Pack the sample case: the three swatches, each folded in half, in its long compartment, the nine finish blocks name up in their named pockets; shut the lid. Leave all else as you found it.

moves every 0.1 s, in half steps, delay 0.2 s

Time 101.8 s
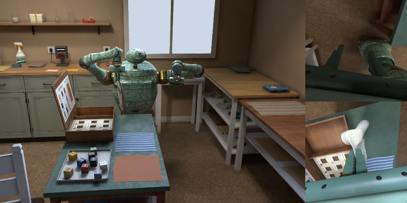C520 R438640731500600500600500510004e374604759 L547665754500600500400500508056e596629803

R492532500
R496518501
hold
hold
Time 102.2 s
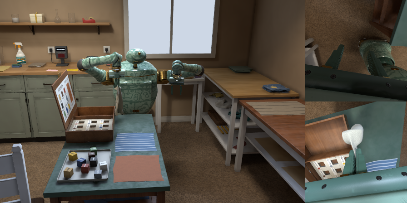C520 R437648731500600500600500510004e371609757 L547665754500600500400500508056e596629803

hold
hold
hold
hold
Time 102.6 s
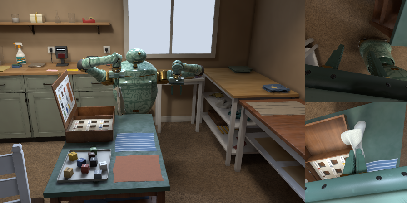C520 R437648731500600500600500510004e371609757 L547665754500600500400500508056e596629803

hold
hold
hold
hold
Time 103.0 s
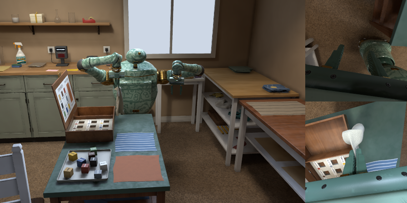C520 R437648731500600500600500510004e371609757 L547665754500600500400500508056e596629803

hold
hold
R492506500501502501500
R480516499
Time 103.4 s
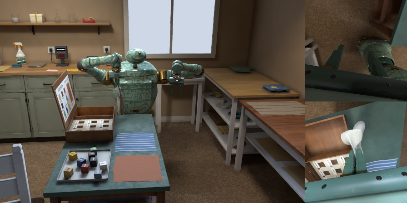C520 R437648731500600500600500510004e371609757 L547665754500600500400500508056e596629803

R470524497500500503500
R465530497498500504500
R463532498500500506500
R463534498500500506500
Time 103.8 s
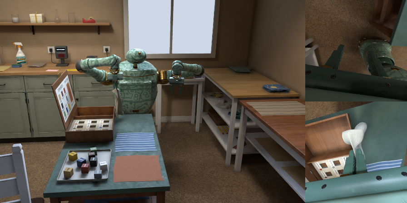C520 R431653730498600500600502509004e366612758 L547665754500600500400500508056e596629803

R466534498498500507500
R468534497498500507500
R468536497500500506500
R466536498500502506500
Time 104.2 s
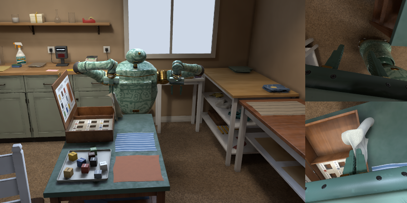C520 R424661730493600499599507509004e361616759 L547665754500600500400500508056e596629803

R466536498500502508500
R468538497500500508500
R469538498498500507500
R469536498498500507500
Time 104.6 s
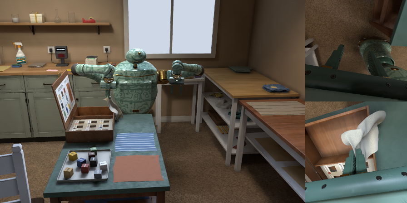C520 R416670729488599500599512509004e357620760 L547665754500600500400500508056e596629803

R468536497498500507500
R468536497500500506500
R466536498500500506500
R466536498500500508500
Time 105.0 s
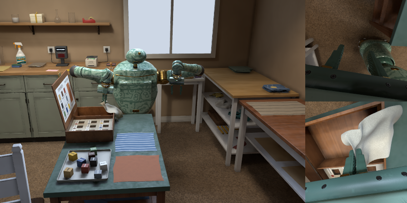C520 R409678728484599499598517509004e353624762 L547665754500600500400500508056e596629803

R468534497500500508500
R468536497498500507500
R466536498498500507500
R463534498498500507500
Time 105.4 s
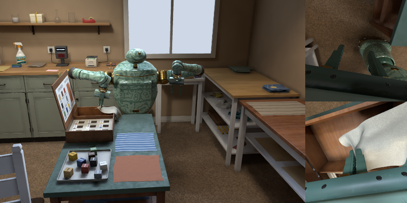C520 R402686727478598498597522509004e350627763 L547665754500600500400500508056e596629803

R465532497498500507500
R465534497500500508500
R468532497500500508500
R472526499498502507500
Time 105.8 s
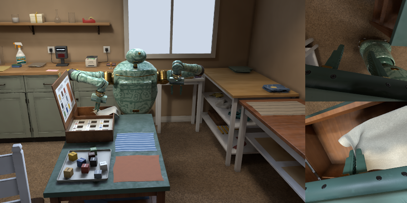C520 R394694727473596498596527509004e347631765 L547665754500600500400500508056e596629803

R476520500
R483512499498500504500
R492506500
hold
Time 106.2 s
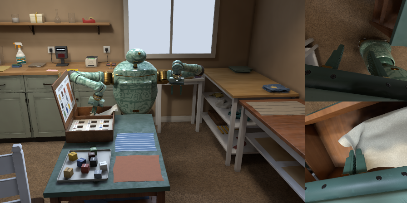C520 R389699726470595497595531508004e345633766 L547665754500600500400500508056e596629803

hold
hold
hold
hold
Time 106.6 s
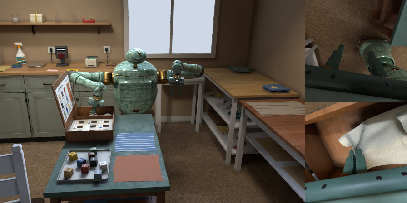C520 R389699726469595497595531508004e345633766 L547665754500600500400500508056e596629803

hold
R492504500
R483508499
R476512497500498503500
R472514496500498506500
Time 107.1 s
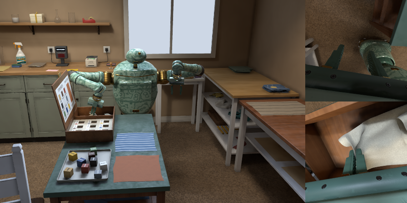C520 R387700726469595497595531508004e344634767 L547665754500600500400500508056e596629803

R468512497
R466510495498500504500
R465508497
R466506498e488502516
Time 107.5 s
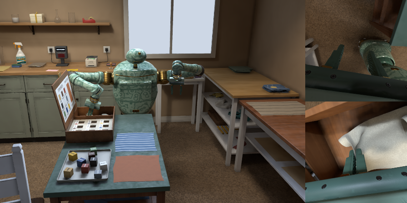C520 R381703725467594497594533509004e343635769 L547665754500600500400500508056e596629803

R469504498500500503500e489500515
R472504499e489500515
R477502499
R483500499
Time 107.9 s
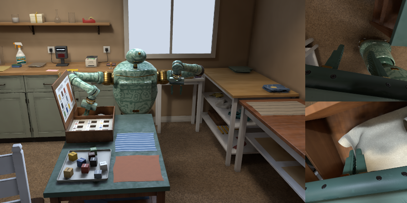C520 R373705724465594497593535509004e339636773 L547665754500600500400500508056e596629803

hold
hold
hold
hold
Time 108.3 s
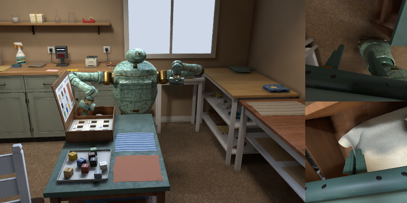C520 R371705724465594497593535509004e339636774 L547665754500600500400500508056e596629803

R508486503
R518470502
R527456503
R534448505
R535444506
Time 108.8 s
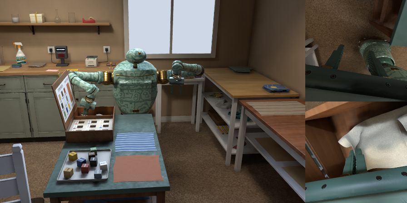C520 R374700724465594496593535509004e339635774 L547665754500600500400500508056e596629803

R535442506501500499500
R535442506
R534442505500500497500
R534440505500500497500
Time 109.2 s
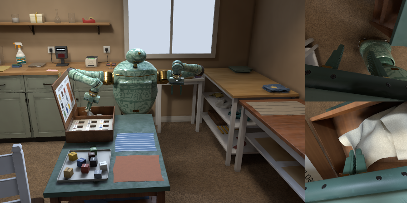C520 R381688725465594497593535509004e343629771 L547665754500600500400500508056e596629803

R534442505502500496500
R534442505500500494500
R534440505500500494500
R531440504500500494500
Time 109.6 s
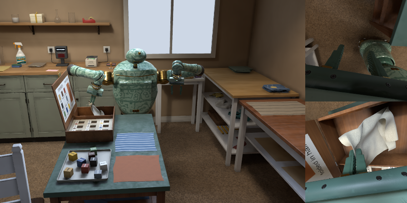C520 R390674726468595497594532509004e348620769 L547665754500600500400500508056e596629803

R531442504
R534442505502500496500
R535442506500500494500
R535442506500500494500
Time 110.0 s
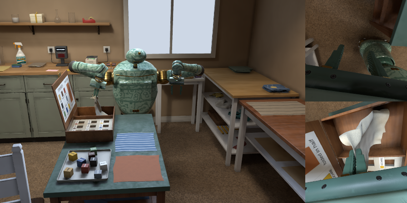C520 R396663727471596497595529509004e351615769 L547665754500600500400500508056e596629803

R535440506500500494500
R537438505500500494500
R537436505502500493500
R538440506502500493500
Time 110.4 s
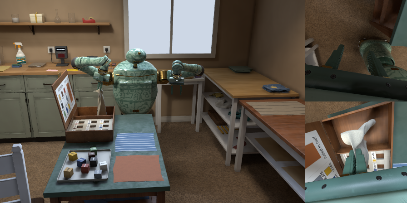C520 R405648727476597497597524509004e358606769 L547665754500600500400500508056e596629803

R541446506500500492500
R545456505
R549468507500500494500
R556478506
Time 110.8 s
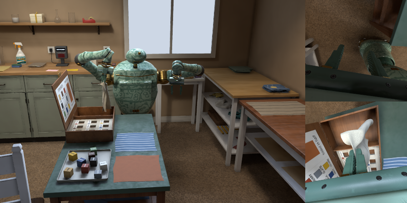C520 R414636728481598498598519509004e366600768 L547665754500600500400500508056e596629803

R563484507
R566490508
R566496508
R561514507500500503500
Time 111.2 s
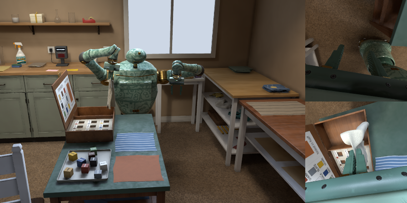C520 R426633729482598498598518509004e373597766 L547665754500600500400500508056e596629803

R555532507500500506500
R534548505498500507500
R508556500498500507500
R486562499500500508500
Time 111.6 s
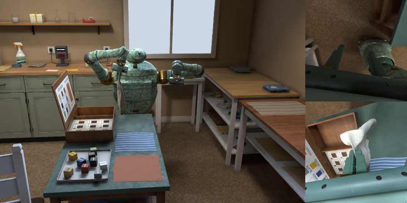C520 R439639731478597498597522509004e385598759 L547665754500600500400500508056e596629803

R475560499500500508500
R463552498498500510500
R451544496498500510500
R442536496499500511500
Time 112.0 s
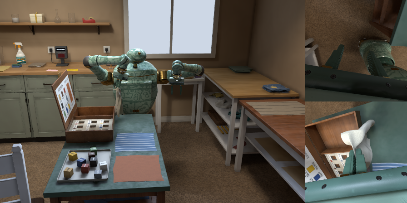C520 R434652730471596497595529509004e381604756 L547665754500600500400500508056e596629803

R438530494498500510500
R438526494500500508500
R437522495500500506500
R437522495500500506500
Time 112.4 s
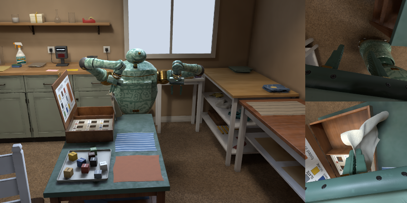C520 R421660729465594496593535509004e372607758 L547665754500600500400500508056e596629803

R437522495
R442520496500500503500
R451518496
R462514497
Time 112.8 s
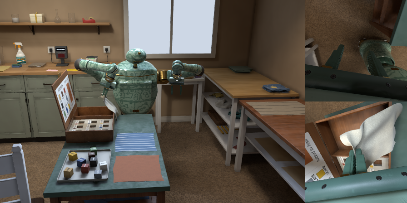C520 R407665728463593496592537509004e362610762 L547665754500600500400500508056e596629803

R472510499
R484504501
R496500501
hold
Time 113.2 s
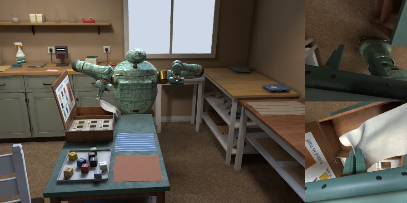C520 R401667727463593496592538509004e358612764 L547665754500600500400500508056e596629803

hold
hold
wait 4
R496504501
R492512500
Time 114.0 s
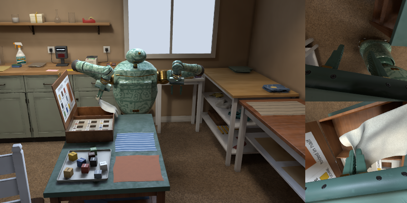C520 R401667727462593496592538509004e358612764 L547665754500600500400500508056e596629803

R485518498
R480520499
R480522499
R480524499
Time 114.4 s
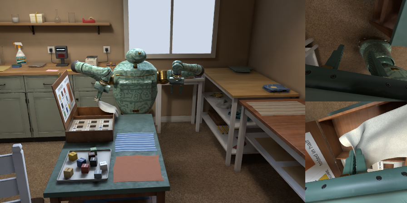C520 R398671727463593496592538509004e356615764 L547665754500600500400500508056e596629803

R480524499
R480522499
R480520499
R477522499
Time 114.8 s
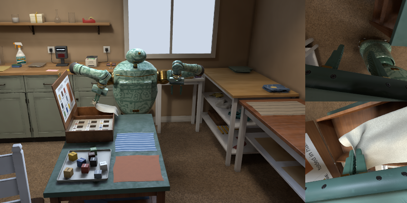C520 R394676726463593497592538509004e352618765 L547665754500600500400500508056e596629803

R477522499
R479520500
R480518499
R482516498
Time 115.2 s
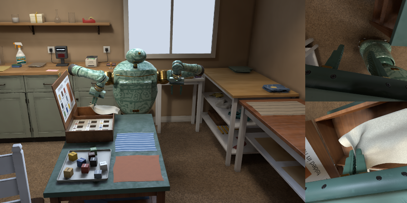C520 R389681726463593497592538509004e349621767 L547665754500600500400500508056e596629803

R486512499
R490508501
R494504500
hold
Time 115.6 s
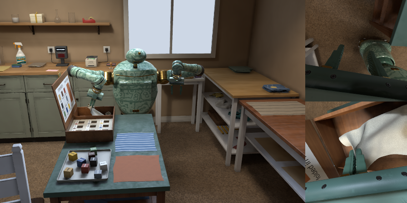C520 R386684726463593496592538509004e347623768 L547665754500600500400500508056e596629803

hold
R500498503
hold
R499502501
R493508501
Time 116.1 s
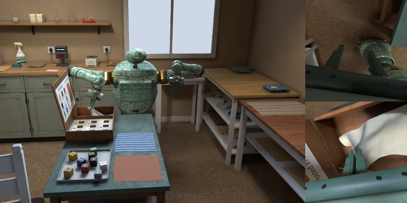C520 R386684725463593496592538509004e347624768 L547665754500600500400500508056e596629803

R487516501499502499500
R483522499
R482526500
R480526499499500499500
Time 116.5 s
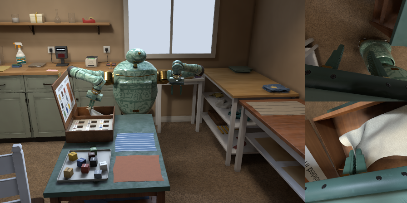C520 R384686725463593496592537509004e346625769 L547665754500600500400500508056e596629803

R480526499500500497500
R480528499
R482528500
R482526500499500499500
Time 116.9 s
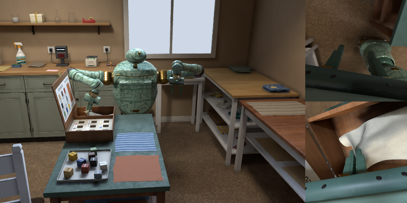C520 R380693725465593497593536508004e342630771 L547665754500600500400500508056e596629803

R480526499
R480526499
R482526498501500499500
R483522499500500497500
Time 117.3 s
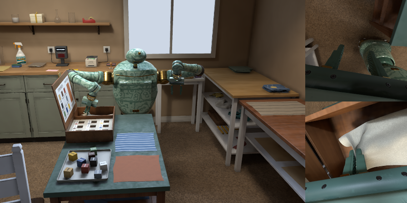C520 R376699725465594496593535508004e340634773 L547665754500600500400500508056e596629803

R484518501
R489512499500500497500
R494508500
hold
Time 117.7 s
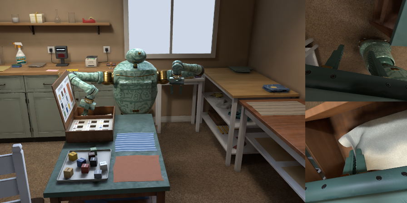C520 R372704724467594497594533509004e338636775 L547665754500600500400500508056e596629803

R499500501
hold
hold
R500492500500500500537
R501486499499498499539
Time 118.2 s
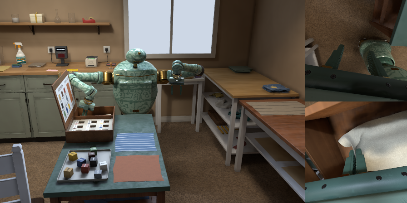C520 R372705724468595497594532509004e338637775 L547665754500600500400500508056e596629803

R503478500500498497500
R501474501500500497500
R501472501500500497500
R504474502502500496500
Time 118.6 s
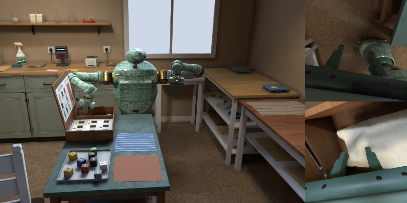C520 R372701724469595497595531509043e338636776 L547665754500600500400500508056e596629803

R504474502500500494500
R506478500500500494500
R508478500500500494500
R511478501502500493500
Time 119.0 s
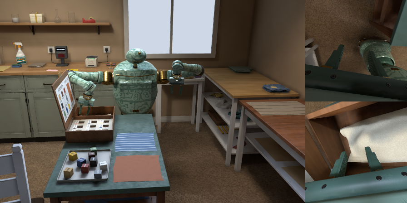C520 R373696724473596497596527509043e337635778 L547665754500600500400500508056e596629803

R514478501502500493500
R516480499500500494500
R516480499499500493500
R518480500500500492500
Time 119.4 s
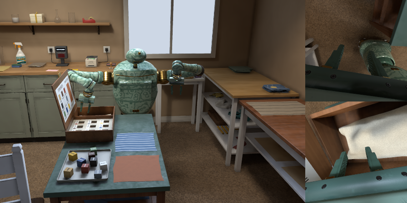C520 R376691724478597498597523510043e337633777 L547665754500600500400500508056e596629803

R521480500502500493500
R524482500500500494500
R526482498500500494500
R527484497502500493500e510484491
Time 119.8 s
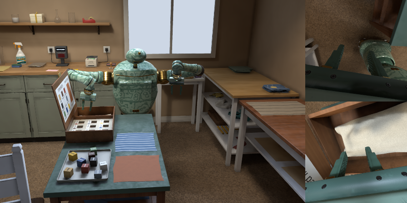C520 R380687724483598498598517510043e338632776 L547665754500600500400500508056e596629803

R527486497500500492500
R530486497499500493500
R528486499500500494500
R527488500500500494500
